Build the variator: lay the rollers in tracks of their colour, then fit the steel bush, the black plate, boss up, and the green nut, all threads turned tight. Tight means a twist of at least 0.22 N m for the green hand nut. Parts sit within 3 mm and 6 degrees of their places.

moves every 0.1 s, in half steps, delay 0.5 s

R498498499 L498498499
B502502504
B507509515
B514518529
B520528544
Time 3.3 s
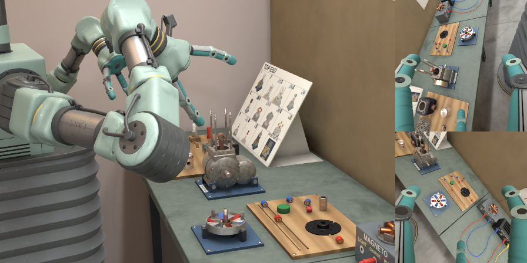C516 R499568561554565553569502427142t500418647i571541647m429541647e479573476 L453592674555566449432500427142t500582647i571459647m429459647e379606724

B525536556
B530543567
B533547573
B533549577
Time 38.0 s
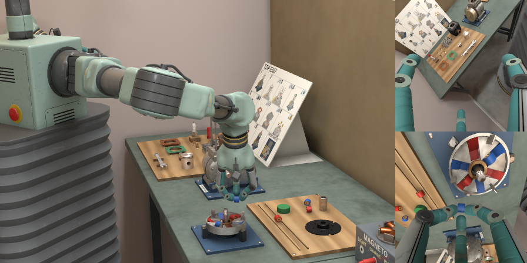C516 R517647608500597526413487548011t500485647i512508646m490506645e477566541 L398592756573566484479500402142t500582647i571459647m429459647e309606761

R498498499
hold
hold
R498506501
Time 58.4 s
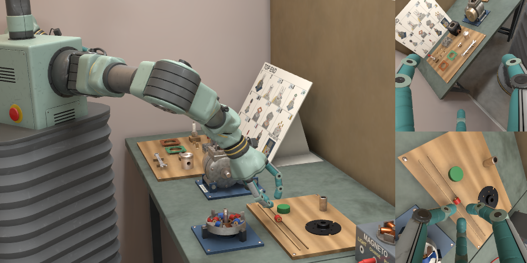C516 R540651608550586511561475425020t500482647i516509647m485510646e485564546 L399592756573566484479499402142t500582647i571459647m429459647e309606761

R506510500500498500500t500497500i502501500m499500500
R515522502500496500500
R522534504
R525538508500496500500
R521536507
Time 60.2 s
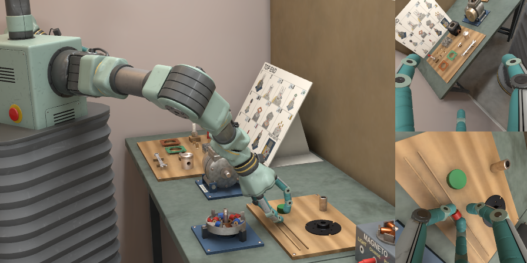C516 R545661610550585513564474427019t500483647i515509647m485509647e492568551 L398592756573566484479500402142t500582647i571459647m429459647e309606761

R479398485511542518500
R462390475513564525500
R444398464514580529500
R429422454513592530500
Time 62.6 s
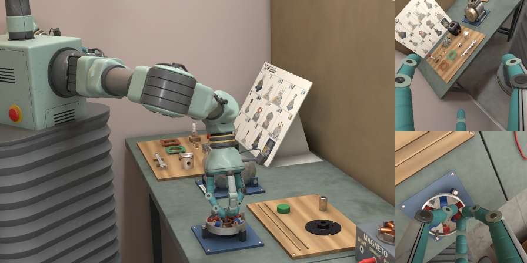C516 R514649588507596471426485434010t500485647i509505645m488507647e483566545 L398592756573566484479500402142t500582647i571459647m429459647e309606761

R498526499
R498522499e507514504
R498518499
hold
hold
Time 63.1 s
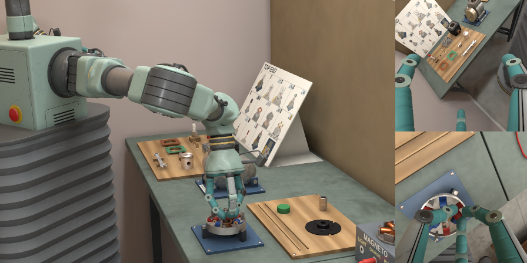C516 R513650588506596471426485434010t500485647i509505645m488507647e484566545 L398592756573566484479499402142t500582647i571459647m429459647e309606761

hold
hold
Rt500503499m501497499
R498498499498500501500t500501500m500499500
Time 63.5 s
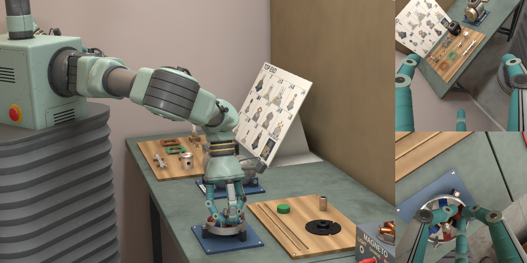C516 R513654588506596471426485435010t500485647i509505645m488507647e485568545 L398592756573566484479499402142t500582647i571459647m429459647e309606761

R498498499498500499500t500499500i501500500m499500500
R498496499496500499500t500498500i502501500m498501500
R498484499500500500500t500497500i503502500m497501500
R500466500504502499500
R505444505507512494500m497501500
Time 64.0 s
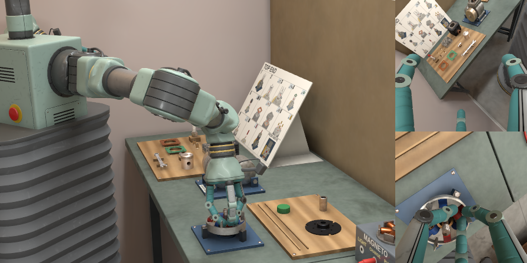C516 R513654588506596471426485435010t500485647i509505645m488507647e485568545 L398592756573566484479500402142t500582647i571459647m429459647e309606761

R516432512509524487500i503502501
R536438525514546475500i503502502
R559454540521564465500i503502502e507526502
R586470555526580459500e526542520
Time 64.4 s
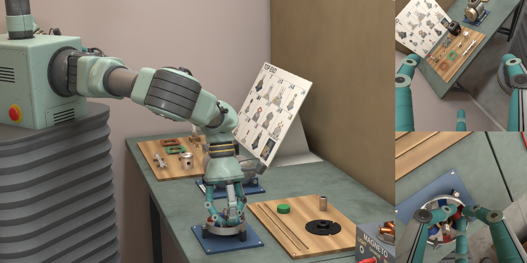C516 R513654587507595470426485435014t500483647i510506645m487508647e486568546 L398592756573566484479499402142t500582647i571459647m429459647e309606761

R607480570532586458500i502501501e544546531
R619486577534588459500e558542544
R627492583539588460500e565534554
R627494583541588461500e567524560
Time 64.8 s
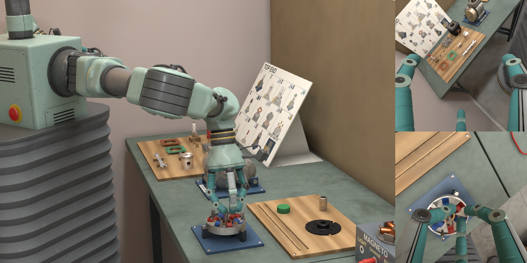C516 R515645589509596473419491442019t500482647i513508645m484509647e483567544 L398592756573566484479500402142t500582647i571459647m429459647e309606761

R628496585544586463500e565516563
R627500583546586464500e564506565
R622504580549586468500e563496568
R609510571552584471500e552494560
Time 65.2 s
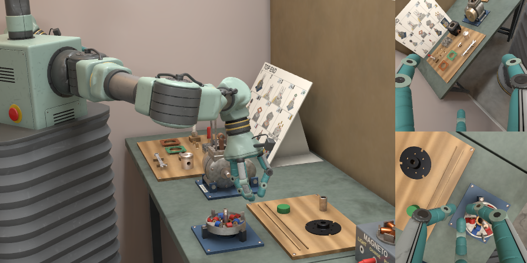C516 R530642599520596482403517483020t500482647i515509647m484509647e488573548 L398592756573566484479499402142t500582647i571459647m429459647e309606761

R592514559553578473500e541490549
R566518542545564477500
R541520528535548484500
R521514515522530490500
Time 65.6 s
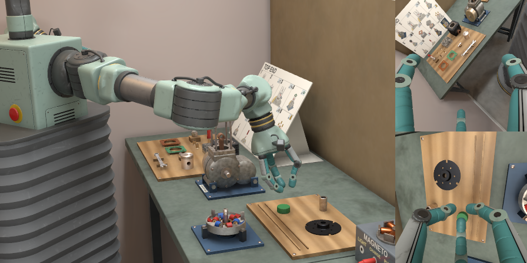C516 R551642612532594491412533533021t500482647i516509647m484509647e498577557 L398592756573566484479499402142t500582647i571459647m429459647e309606761

R508508506
hold
hold
hold
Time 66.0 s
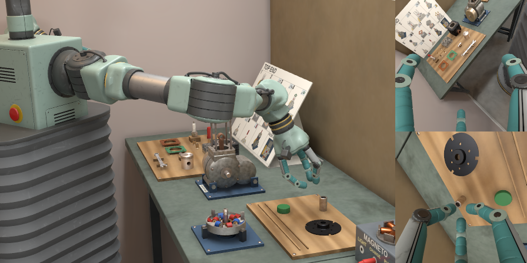C516 R567644623544590499440530574021t500482647i516509647m484509647e505575565 L399592756573566484479499402142t500582647i571459647m429459647e309606761

hold
hold
hold
hold
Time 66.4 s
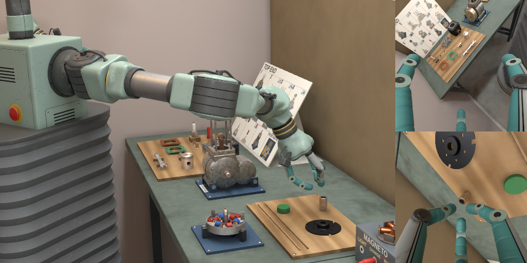C516 R570646625547588501451525584021t500482647i516509647m484509647e506575566 L398592756573566484479500402142t500582647i571459647m429459647e309606761

R496494499
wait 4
R504506499499500513500t500495500i504502500m496502500
R512516499500500529500
R522524498497500549500
R531526498497500563500
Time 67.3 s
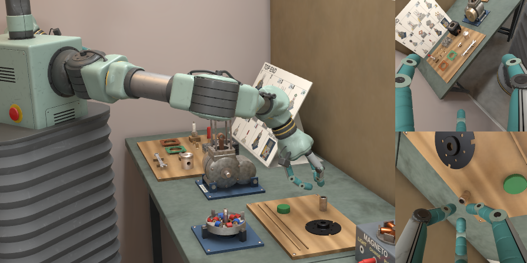C516 R570646625548588501451525584021t500482647i516509647m484509647e506575566 L398592756573566484479500402142t500582647i571459647m429459647e309606761

R532526502498500567500
R530528502500500560500
R520528505502500543500
R509528504e526514570
R502520501e512516536
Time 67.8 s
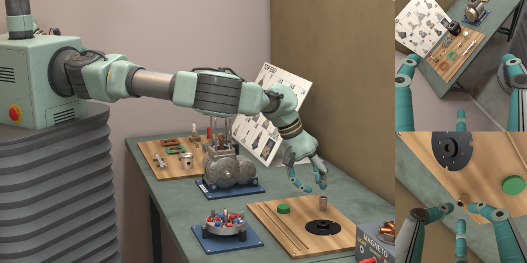C516 R571649624537593501449520583029t500477647i519511647m481511647e509573570 L398592756573566484479500402142t500582647i571459647m429459647e309606761

R498512501501502504500e502514516
hold
hold
hold
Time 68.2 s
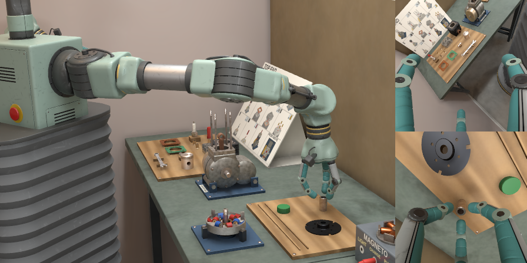C516 R575654624505600499445503583030t500477647i519511647m480511647e518570587 L399592756573566484479499402142t500582647i571459647m429459647e309606761

hold
R498496499t500502500i498499500m501499500
Rt500506500i495497500m505497500
hold
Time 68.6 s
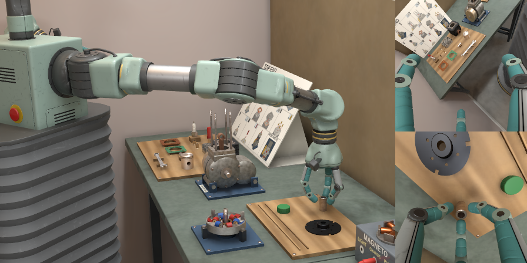C516 R576657624500600500445500584030t500477647i519511647m480511647e519572591 L398592756573566484479500402142t500582647i571459647m429459647e309606761

Rt500506500i495497500m505497500
Rt500503499i496498499m504498499
Rt500506497i492496496m508496496
Rt500502499i498499499m502499499
R496484499i498499499m502499499
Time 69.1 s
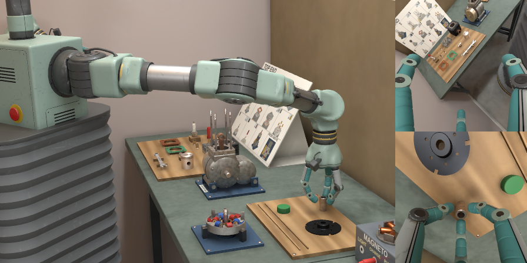C516 R576657625500600500445500584027t500479647i518510647m481511647e519572591 L398592756573566484479500402142t500582647i571459647m429459647e309606761

R491462496500498500500t500504499i494497498m506497498
R476434490500496500500t500506497i492496496m508496496
R453410480499494498500
R424404465499492498500t500505498
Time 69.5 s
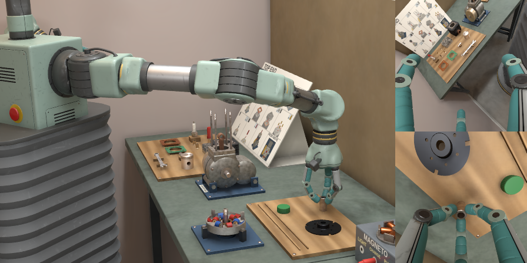C516 R576657625500600500445500584017t500484646i514508647m486508647e519572591 L398592756573566484479500402142t500582647i571459647m429459647e309606761

R397414452500490500500
R378434443500490500500m506496497
R366458438500490500500
R359476436500490500500
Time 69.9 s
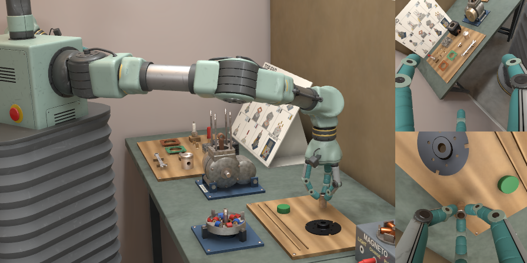C516 R575653624499600500445500583015t500484646i513508647m486508647e518571589 L399592756573566484479499402142t500582647i571459647m429459647e309606761

R355488435500490500500e405550400
R355494435501490502500
R355496435501490502500
R357500436499490502500
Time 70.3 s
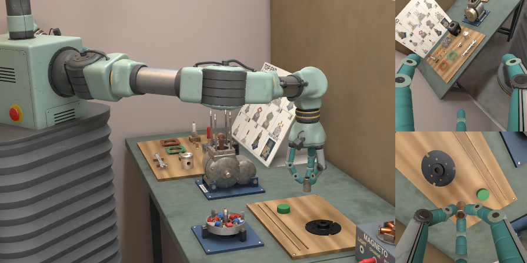C516 R562640618500600500441500580015t500484646i513507646m486508646e510572571 L398592756573566484479500402142t500582647i571459647m429459647e309606761

R362502437498490501500e390518427
R379504447498490501500e400518441
R405506456500490500500
R436506472
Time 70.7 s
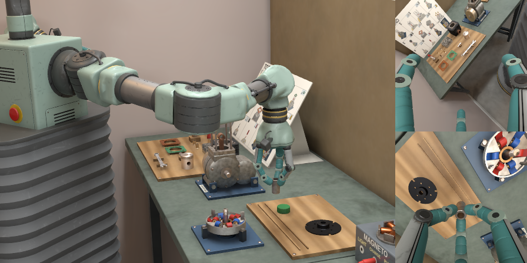C516 R541638608501600500436500577015t500484646i513507646m486508646e495580554 L398592756573566484479499402142t500582647i571459647m429459647e309606761

R465504485
R484502494
hold
hold
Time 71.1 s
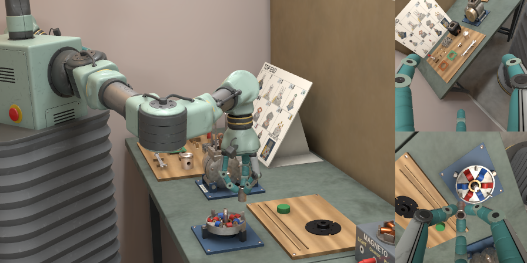C516 R519638599501600500432501574015t500484646i513507646m486508646e478583542 L398592756573566484479500402142t500582647i571459647m429459647e309606761

hold
hold
R498500499
R498504499
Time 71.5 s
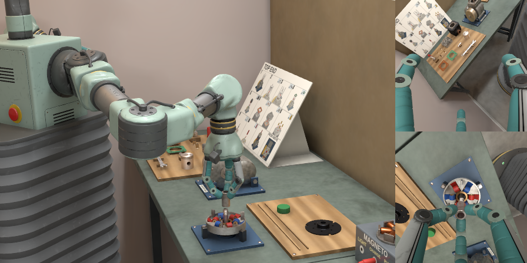C516 R512639595501600500430501572015t500484646i513507646m486508646e470584538 L398592756573566484479500402142t500582647i571459647m429459647e309606761

R498508499
R497508497
R497510497
R498512499499500498500
R498520499
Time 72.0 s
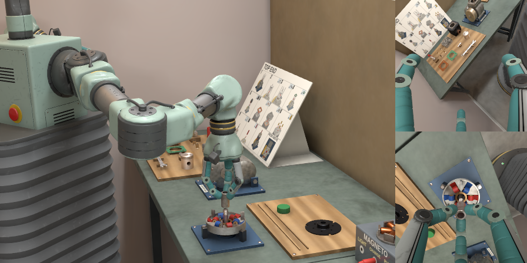C516 R511640595500600500430500572015t500484646i513507646m486508646e470584538 L398592756573566484479500402142t500582647i571459647m429459647e309606761

R498528501
R498534499
R498538499
R498540499
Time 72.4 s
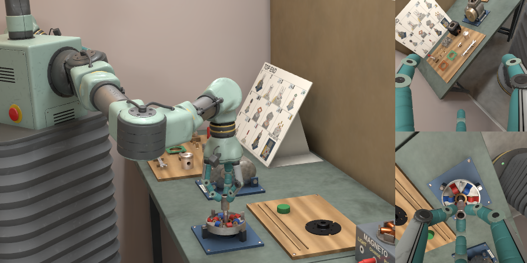C516 R511642595500600500430500572015t500484646i513507646m486508646e470585538 L398592756573566484479499402142t500582647i571459647m429459647e309606761

R498538499t500506497i494496497m506496497e497522503
R498532499
R498524499
R498514499
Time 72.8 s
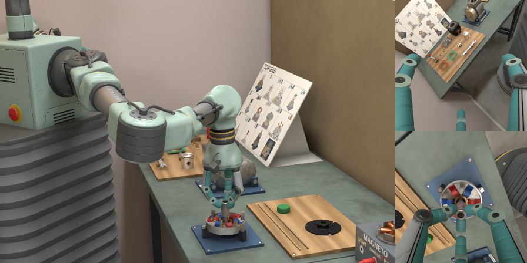C516 R511646595501600500430501572015t500484646i513507646m486508646e469586538 L398592756573566484479499402142t500582647i571459647m429459647e309606761

hold
hold
hold
hold
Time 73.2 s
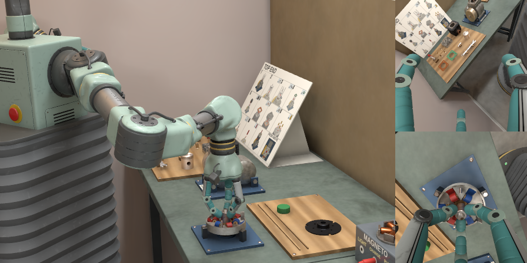C516 R511652595501600500430501572015t500485646i513507646m486508646e469589539 L398592756573566484479499402142t500582647i571459647m429459647e309606761

Rt500503499i497498499m503498499
Rt500499500i499500500m501500500
Rt500498500i501501500m499501500
Rt500497500i502501500m498501500
Rt500497500i504502500m497502500
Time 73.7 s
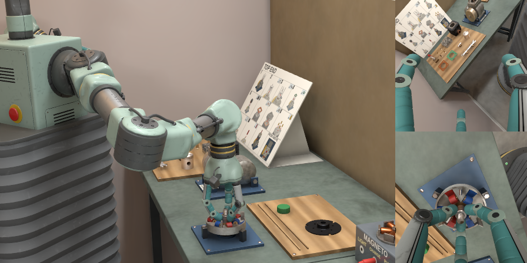C516 R511654595501600500430501572015t500484646i513507646m486508646e469590539 L398592756573566484479500402142t500582647i571459647m429459647e309606761

Rt500497500i503502500
Ri503502500m498501500
hold
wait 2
R500490500t500499500
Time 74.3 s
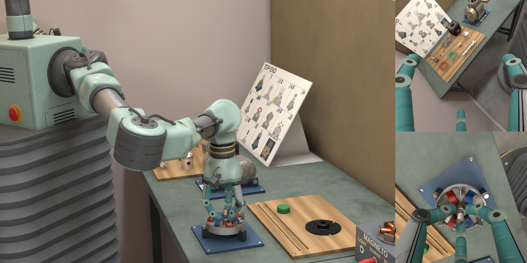C516 R511654595501600500430501572020t500481646i515508647m484509647e469590539 L398592756573566484479500402142t500582647i571459647m429459647e309606761

R500474500
R508454500501496496500
R521432502499490490500
R553430504497480482500m499501500
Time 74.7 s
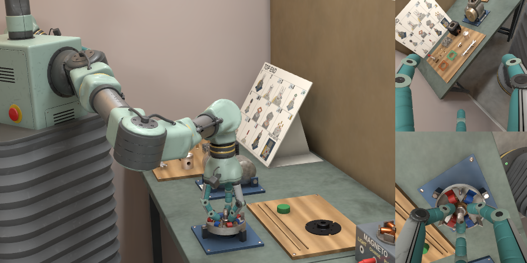C516 R511654595501600500430501572024t500480646i517510646m482510647e469590539 L398592756573566484479499402142t500582647i571459647m429459647e309606761

R593442507492472473500e547474518
R627462510489468470500
R649480512488466466500i501501500
R657492512488466466500
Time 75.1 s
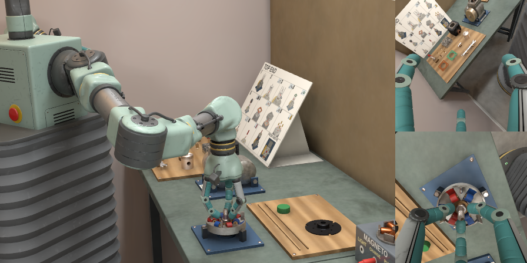C516 R512651595501600500430501571025t500479646i518510646m482510647e469589539 L398592756573566484479499402142t500582647i571459647m429459647e309606761

R659502511486466466500
R652514509484466465500e564498544
R640532510482466466500
R614548507483470468500
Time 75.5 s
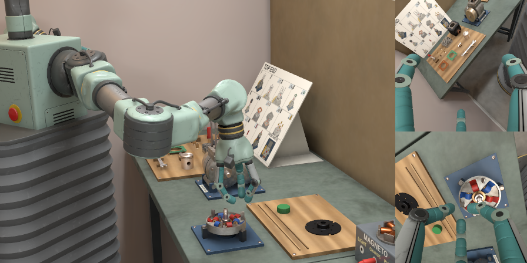C516 R523642596513599498423511562026t500479646i518510646m481511647e474584540 L398592756573566484479500402142t500582647i571459647m429459647e309606761

R578554505487478475500e540488530
R544548502491486484500
hold
R504514499
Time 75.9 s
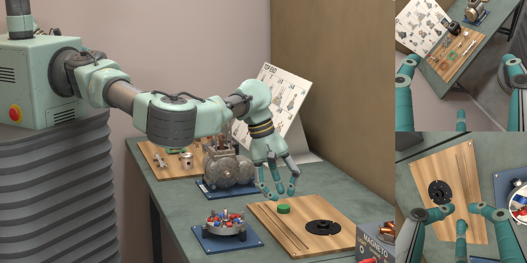C516 R548642598530595495416529546027t500479646i519511647m481511647e485582547 L399592756573566484479500402142t500582647i571459647m429459647e309606761

hold
hold
hold
R504506499501500512500t500495501i504502500m497502500
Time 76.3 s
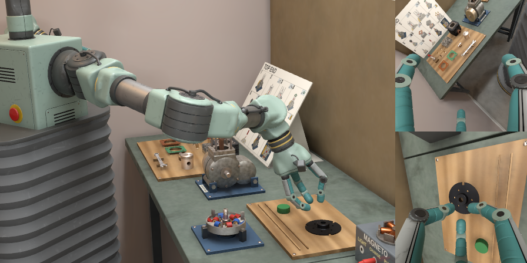C516 R564649599544589493416544532027t500479646i519511647m481511647e492581552 L399592756573566484479500402142t500582647i571459647m429459647e309606761

R512516497505500526500t500492501i506503500m494504500
R523524494507500548500i506503500
R529526492510502564500
R532526495512500565500
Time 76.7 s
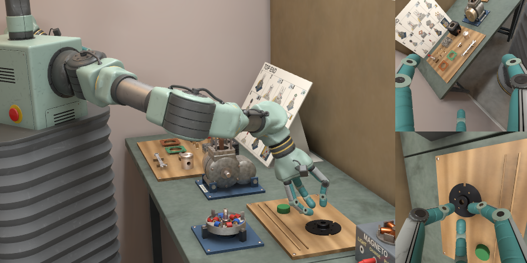C516 R565652599546589493416546530027t500479646i519511647m481511647e493581552 L398592756573566484479500402142t500582647i571459647m429459647e309606761

R529528498512500557500
R521528500509500539500
R510526499
R504518499
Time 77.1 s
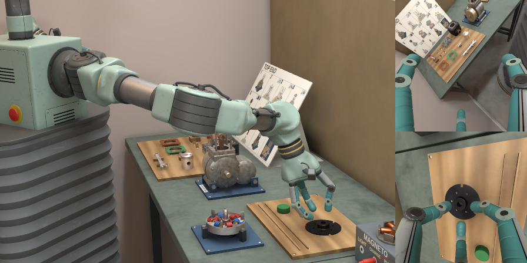C516 R567655598532595494410532531039t500472647i524514647m476514647e496579555 L398592756573566484479500402142t500582647i571459647m429459647e309606761

hold
R498502499
hold
hold
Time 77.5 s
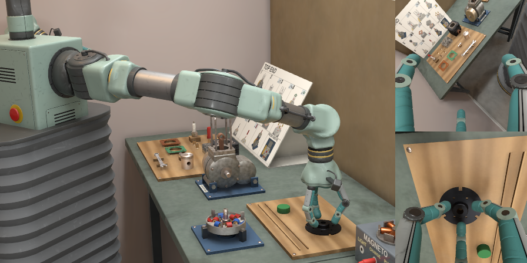C516 R570660598502600499405502532042t500471647i525514647m475515647e508574569 L399592756573566484479499402142t500582647i571459647m429459647e309606761

hold
Rt500503499i499499500m501499500
Rt500506499i491495500m509495500
hold
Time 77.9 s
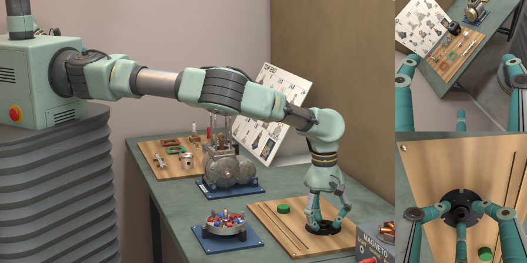C516 R571662598500600500405500532041t500471647i525514647m475515647e511574573 L398592756573566484479500402142t500582647i571459647m429459647e309606761

Rt500505500i495498500m505497500
Rt500504501i496498500m504497500
Rt500504501i499500500m500500499
Rt500501500i497498499m503498499
Rt500504497i492495496m508495496
Rt500508495i487492493m514492493
Rt500510495i486492492m515492492
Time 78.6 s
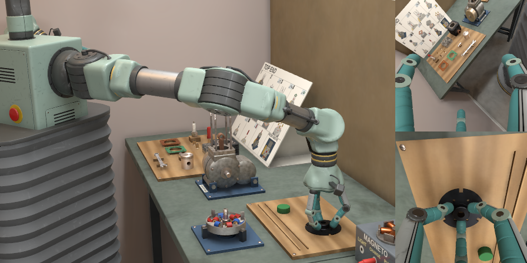C516 R571662598500600500405500532028t500477646i519511647m481511647e511574573 L398592756573566484479500402142t500582647i571459647m429459647e309606761

Ri486493493m514493493
R496482501t500509496i487494494
R494462500500496500500
R482432501500480500500
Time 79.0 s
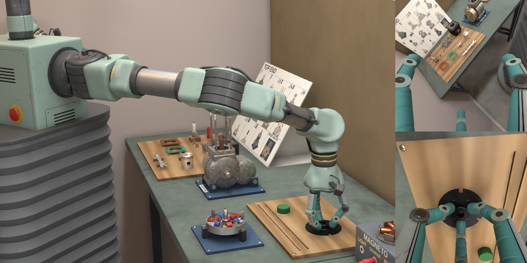C516 R571662598500600500405500532025t500479646i517510647m482510646e511574573 L398592756573566484479500402142t500582647i571459647m429459647e309606761

R464408498500460500500
R437396497500438500500e448506427
R409398494500420500500
R381418492500410500500
R364442490500404500500
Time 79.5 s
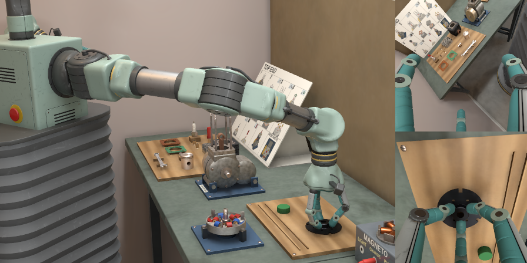C516 R570661598500600500405500532023t500480646i517509646m483510646e510574573 L399592756573566484479500402142t500582647i571459647m429459647e309606761

R352466492500402500500
R346482493501400502500e413500427
R345494494501400502500e413496433
R346500493501400502500e412496439
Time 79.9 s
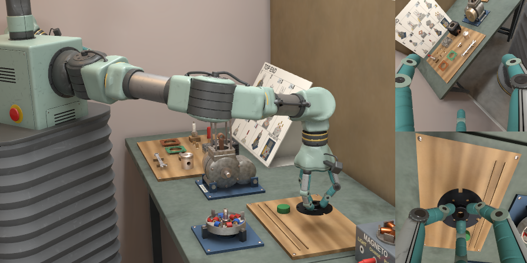C516 R563647598500600500400500506023t500480646i517509646m483510646e503575562 L399592756573566484479499402142t500582647i571459647m429459647e309606761

R359506494501400502500
R378512493501404502500
R405518495501418502500
R435520498501436502500
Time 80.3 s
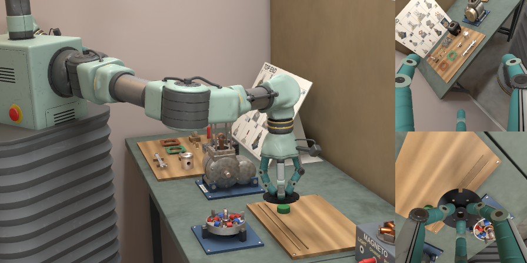C516 R542641596501600500411501455023t500480646i517509646m483510646e490575549 L398592756573566484479500402142t500582647i571459647m429459647e309606761

R460516499500458500500e483500492
Re493504498
hold
hold
